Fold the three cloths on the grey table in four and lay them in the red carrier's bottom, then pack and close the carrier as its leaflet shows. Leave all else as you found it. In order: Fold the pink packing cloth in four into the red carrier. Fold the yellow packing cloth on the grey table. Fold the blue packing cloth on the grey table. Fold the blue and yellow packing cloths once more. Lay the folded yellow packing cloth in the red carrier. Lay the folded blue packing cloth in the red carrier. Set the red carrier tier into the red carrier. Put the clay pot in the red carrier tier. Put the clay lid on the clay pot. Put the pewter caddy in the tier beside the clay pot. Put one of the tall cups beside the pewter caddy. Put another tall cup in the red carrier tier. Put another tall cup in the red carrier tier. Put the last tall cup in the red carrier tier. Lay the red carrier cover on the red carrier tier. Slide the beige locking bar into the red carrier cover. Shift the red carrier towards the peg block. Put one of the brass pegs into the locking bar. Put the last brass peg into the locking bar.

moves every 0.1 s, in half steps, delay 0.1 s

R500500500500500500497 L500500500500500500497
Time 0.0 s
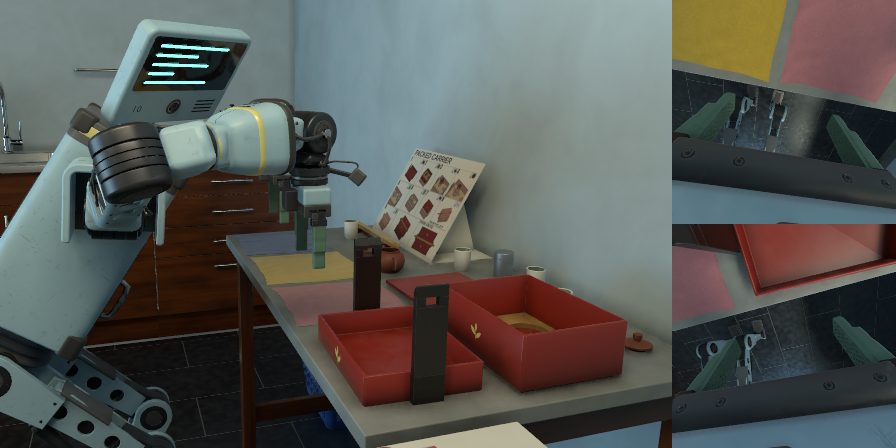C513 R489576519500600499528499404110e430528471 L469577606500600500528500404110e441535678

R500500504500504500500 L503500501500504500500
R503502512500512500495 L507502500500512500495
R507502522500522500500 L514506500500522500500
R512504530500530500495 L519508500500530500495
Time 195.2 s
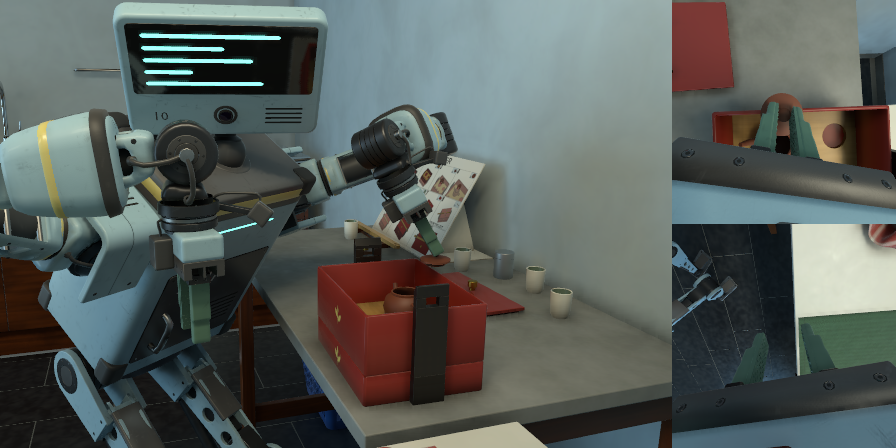C513 R458575431500600499545499411041e382532419 L544574523550587503505500400015e551530592

L448506488500492500500e482470464
L459506491498492501500e488486470
L471506495499494503500
L485502498
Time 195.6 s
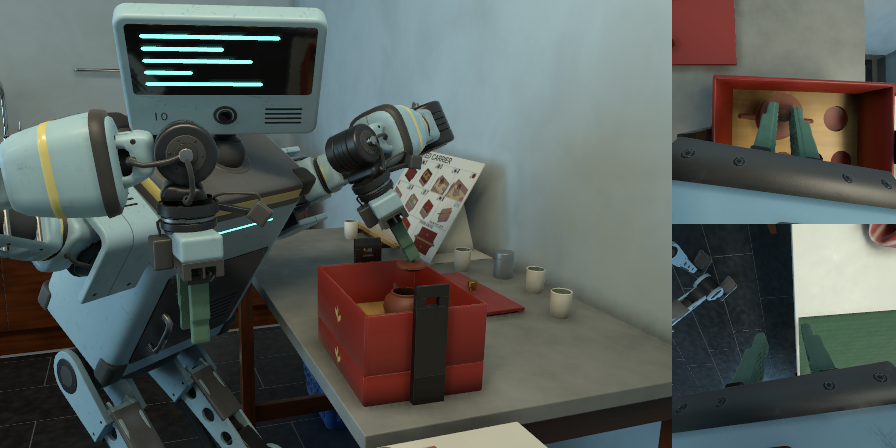C513 R458575431500600499545499411041e382532419 L534576521550587505511500401015e548524584

hold
hold
hold
L502506499
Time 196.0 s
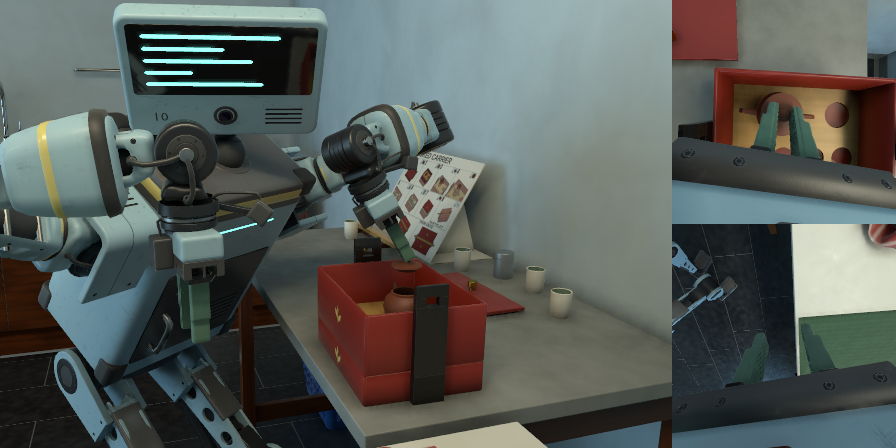C513 R458574431500600499545499411041e382532419 L533576521549587505511500401015e547524583

L499512498
L499520498
L500524500
L500526500
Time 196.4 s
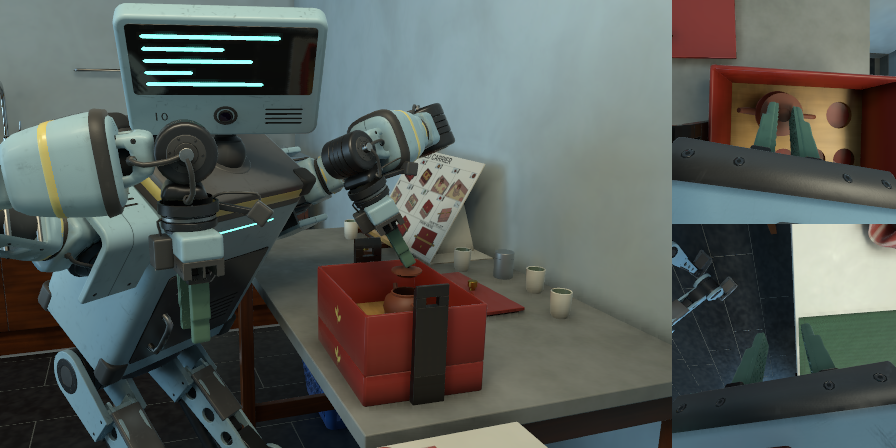C513 R458575431500600499545499411041e382532419 L533579520549587506511500401015e548525582

L500526500
L500524500
L500520500
L500514500
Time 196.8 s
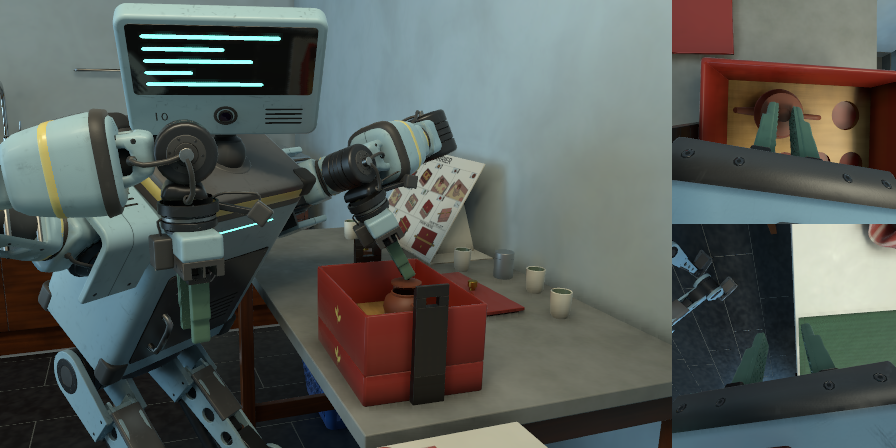C513 R458575431500600499545499411041e382532419 L533584520549587506511500401015e549528582

L500510500
L500508500
L500506500
L500506500
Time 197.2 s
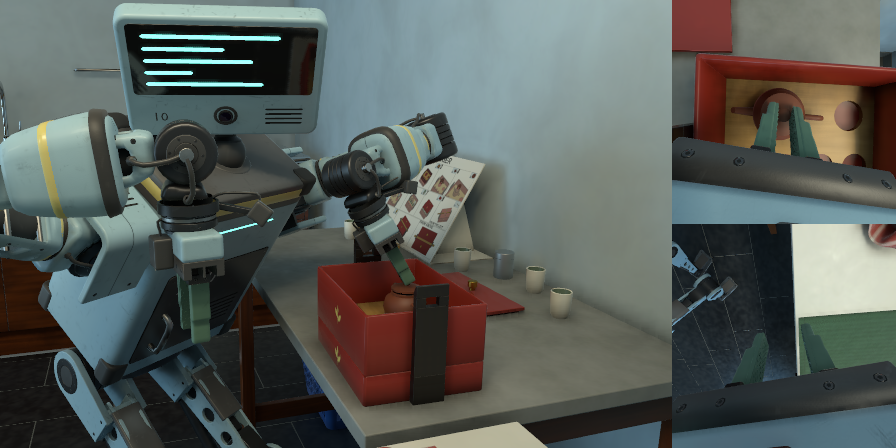C513 R458575431500600499545499411041e382532419 L533587520549587505511500401015e549530581

hold
L500502500
hold
hold
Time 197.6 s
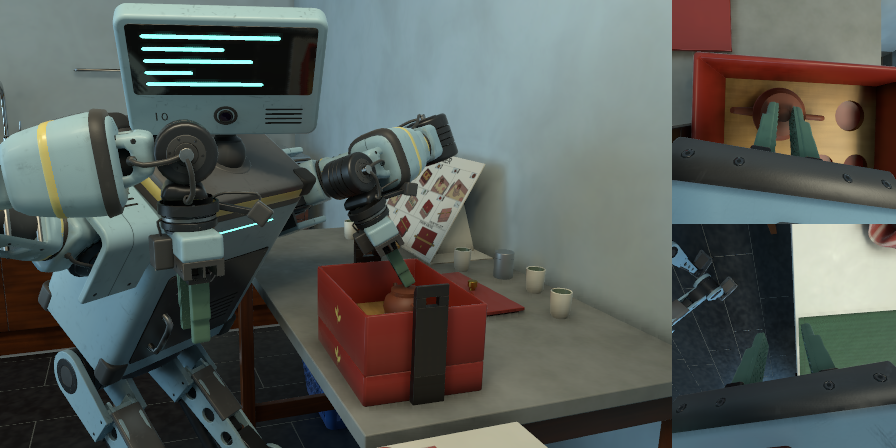C513 R458575431500600499545499411041e382532419 L533587520549587505511500401015e549530581

L500502500
hold
hold
hold
